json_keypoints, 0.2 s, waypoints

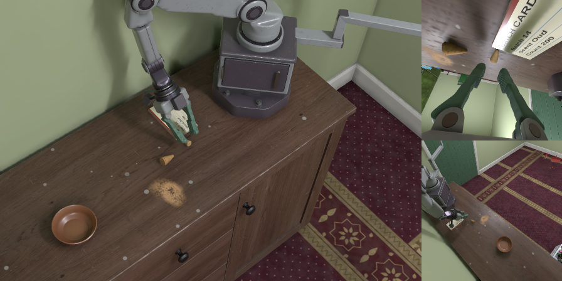R 221 -165 46, 39 47 -79, -77 64 1, 26. Camera 1336 -105 1565, -59 0 -81, -8 99 6
{"arm": {"points": [174.5, -221.9, 141.4, 238.6, -179.7, 46.2, 203.0, -150.2, 46.6]}}

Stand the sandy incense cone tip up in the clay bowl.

{"arm": {"points": [171.8, -224.8, 136.8, 235.6, -183.3, 41.2, 200.3, -153.4, 41.8]}}
